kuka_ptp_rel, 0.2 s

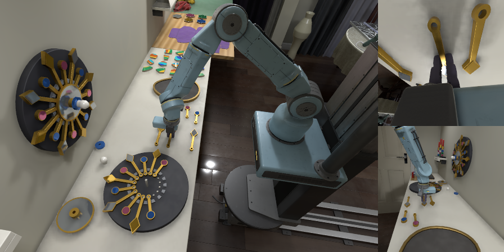R joints 4 49 19 107 -40 34 -62, 553 80 814, 0 -1 -100, 100 0 0, 9. Torso joints 525. Base. Camera 435 662 1514, 5 -68 -73, -99 -14 6

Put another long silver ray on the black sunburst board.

PTP_REL {A1 0.27, A2 -1.48, A3 0.77, A4 0.14, A5 0.52, A6 1.59, A7 -0.49}
GRIP(0.0)
